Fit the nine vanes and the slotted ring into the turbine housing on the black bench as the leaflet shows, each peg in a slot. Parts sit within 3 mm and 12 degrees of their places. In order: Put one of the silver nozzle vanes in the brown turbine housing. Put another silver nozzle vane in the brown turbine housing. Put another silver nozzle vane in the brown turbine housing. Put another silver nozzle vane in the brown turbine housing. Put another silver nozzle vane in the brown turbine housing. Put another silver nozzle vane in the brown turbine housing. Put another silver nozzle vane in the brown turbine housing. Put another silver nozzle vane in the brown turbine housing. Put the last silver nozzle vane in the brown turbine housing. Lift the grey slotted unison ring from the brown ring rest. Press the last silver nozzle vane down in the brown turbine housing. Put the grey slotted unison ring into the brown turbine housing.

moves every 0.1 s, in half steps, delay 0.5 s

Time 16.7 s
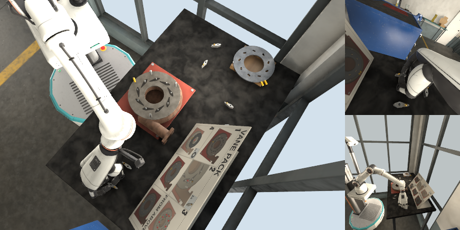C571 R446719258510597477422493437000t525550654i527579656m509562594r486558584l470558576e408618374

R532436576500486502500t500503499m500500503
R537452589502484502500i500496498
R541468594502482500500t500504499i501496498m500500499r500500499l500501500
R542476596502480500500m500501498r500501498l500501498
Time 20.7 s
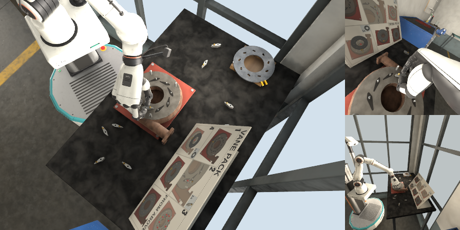C571 R477706326521597484462493408000t525550654i526580657m509562594r486559584l469558576e395594413

Rt500501500i500499500
Rt500499500i500501500
Rt500498500
Rt500497500i500502500
Rt500497500i500503500
R498500502t500495501i499506500m500500502r500500502l500500501
Rt500494501m500498505r500498504l500499502
Rm500500503r500498507l500500504
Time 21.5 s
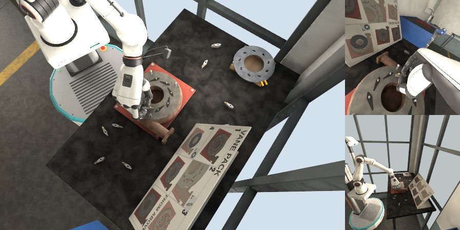C571 R477707326521596484462493408001t525549654i526581657m509562595r486559584l469558576e396594413

Rt499495501i500501499m500500503r500499506l500501504
Rm500500503r500500503l500500504
Rt499497502m500500503r500500503
Rt499497502m500500503
Rm500500503l501499501
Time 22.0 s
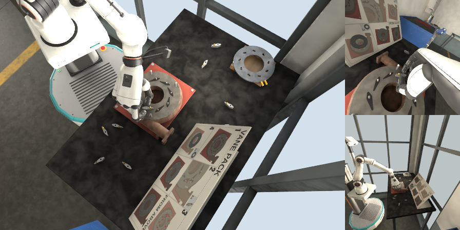C571 R477707326521596484462493408007t525546654i525587657m509561598r486558587l469557578e395594413

Rm499500503l501499501
R498500500t499496502i500501500m499501503l501499501
R498492500l501499501
R498478502
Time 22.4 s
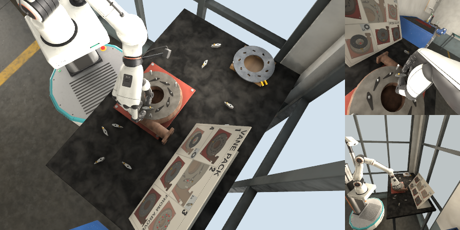C571 R477707326521596484462493408009t524544654i525587656m509561602r486557593l469557582e395594413

R498456500t500499500m500500501
R496444491500504500500t501504499l500500501
R488452459500514502500
R478472426502526502500
R473492411502532502500
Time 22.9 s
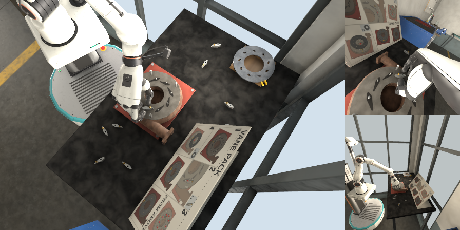C571 R477705326521596484462493408014t524540656i525589657m509562605r486557594l470555584e394594414

R471500409500532502500t500501500
R471506409500532502500
R471512409500532502500
R471518411498534502500
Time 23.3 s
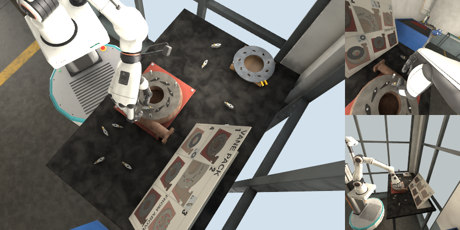C571 R474695317519597483452493412010t525544655i525589657m509561605r486557594l469555585e395595412

R472526415496532499500
R474538426496526499500
R478546438496522501500
R485546460496514501500
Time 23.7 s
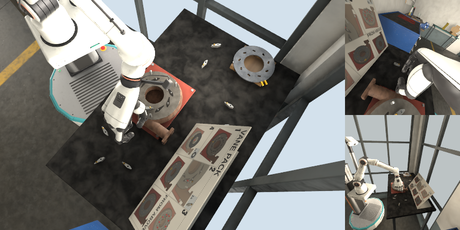C571 R467697295512597480430494429009t525545655i525589657m509561605r486557594l469555585e405601400

R492542480498508500500
R497526493
R498514500
R498504502498500500500
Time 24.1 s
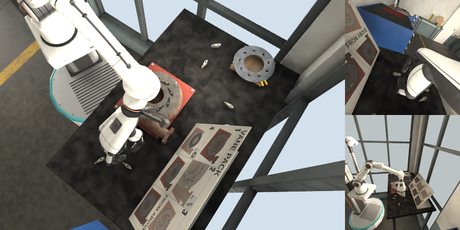C571 R463706279507597477418493444009t525545655i525589657m509561605r486557594l469555585e413612387

R498500502
hold
hold
hold
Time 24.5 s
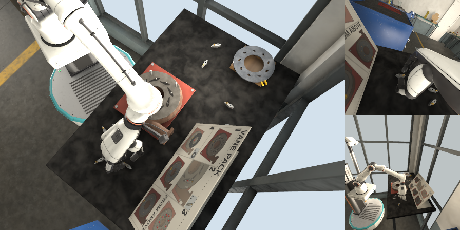C571 R462711277507597477416493446009t525545655i525589657m509561605r486557594l469555585e415615383

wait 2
R493504493500502500500
R489512484500504500500
R491518484500504500500
R494518489
R495520497498502500500
R496520499
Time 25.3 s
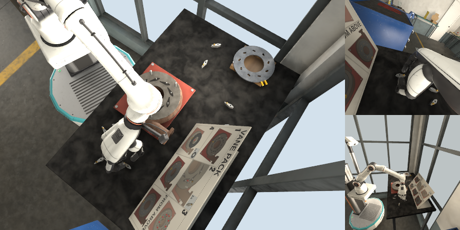C571 R462712277507597476416493446009t525545655i525589657m509561605r486557594l469555585e415616383

R500516502
R500510502
R498506502
hold
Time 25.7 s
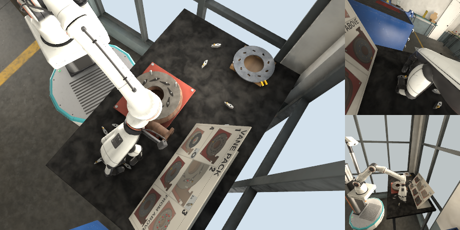C571 R460717274506597476415492448009t525545655i525589657m509561605r486557594l469555585e416619380

hold
Rt499503501i500495500
hold
Ri500495500
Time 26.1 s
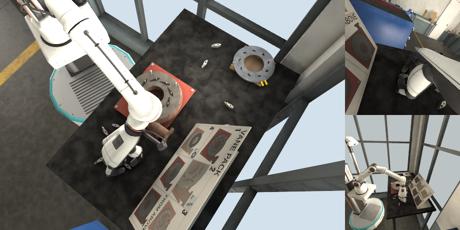C571 R461719274507597475415493448008t525546654i525589657m509561605r486557594l469555585e417619380

Rt500503501i501495500
Ri501495500
Rt500502501i501495500
Rt499503500i500494499
Rt500500499i500498499
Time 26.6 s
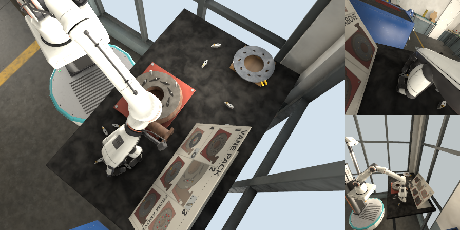C571 R461719274507597475415493448003t524549654i525584657m509561605r486557594l469555585e417619380

Rt500502499i500497498m500500497r500500497l501500498
Rt500504498i501495497m500499495r500500496l501501496
Rr500500496
Rt500505499i501495498m500500495r500500496l501501496
Rm500500495r500500496l501501496
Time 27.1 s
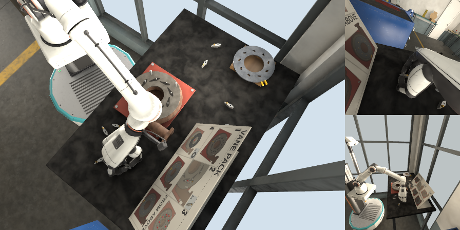C571 R461719274507597475415493448000t525551654i526580657m509561605r486557594l469555585e417619380

Rr500500496
Rt500506499i501495498m500500496r500501496l500501497
R496498501m500500496r500501496l500501497
R496488501
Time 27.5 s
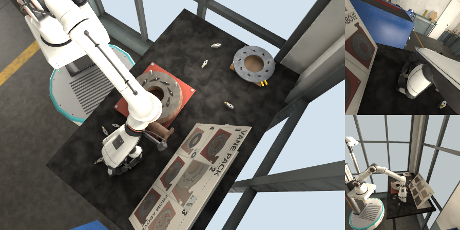C571 R461719274507597475415493448000t525551653i526579656m509561600r486557589l470556580e417619380

R497468504500498500500t500504498m500501496r500501496l500501497
R498444510500496500500t500502499i500497498
R494432529500492500500m500502499r499502499l500500499
R491434555502484500500m500501502r499502501l501499502
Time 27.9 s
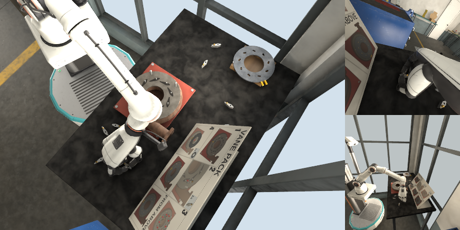C571 R461719274507597475415493448000t525551654i526579657m509561595r486557585l470558577e417619380

R491440578502478502500t501503499m500501503r499501502
R492454590504474503500
R495468595504472501500t501504498i501496498m500501500r500500499
R497474597504470501500i501495498m500500498r500501498l500501498
